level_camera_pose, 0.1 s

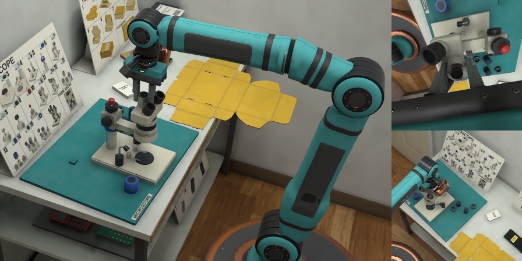R -58 907 1266, 0 100 1, -94 0 34, 33. Camera 1158, 6 62 78, 100 -10 0
R485727566500600501406500534033

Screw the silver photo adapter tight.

R485724566500600501406500534000
